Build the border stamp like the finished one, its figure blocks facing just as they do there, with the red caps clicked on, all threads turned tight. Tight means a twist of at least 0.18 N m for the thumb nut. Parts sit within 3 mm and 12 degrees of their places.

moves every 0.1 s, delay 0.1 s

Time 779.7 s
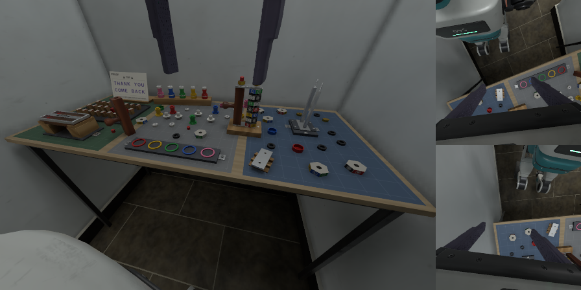C537 R596513282500600500410500544128e549473231 L497513302500600500410500544128e430473282 E527537

hold
R500499500 L500499500
R500495500e500495500 L500495500e500495500
R500490500e500490500 L500491500e500490500
R500486500e500485500 L500486500e499486500
R500483500e500482500 L500482500e500482500
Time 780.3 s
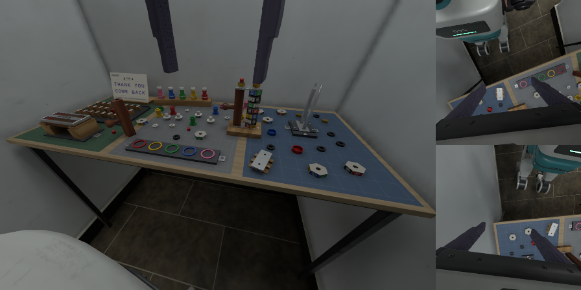C537 R596512282500600500410500544128e549473231 L497513302500600500410500544128e430473282 E527537

R500479500e500480500 L500479500e500480500
R500475500e502480501 L500475500e502479500
R500476500e502480501 L500476500e502479500
R500478500e501480500 L500478500e501479500
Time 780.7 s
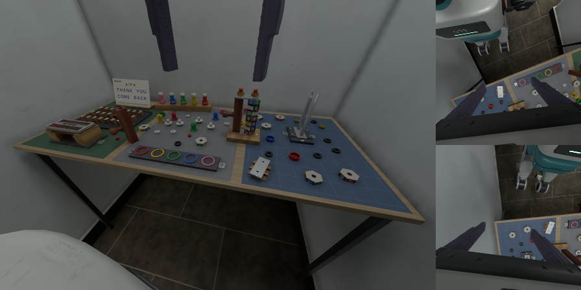C537 R596511282500600500410500544128e549473231 L497511302500600500410500544128e430473282 E527537

R500479500e501480500 L500480500e500480500
R500481500e500480500 L500481500e499480500
R500482500e499480500 L500481500e500480500
R500480500e500480500 L500480500e500480500
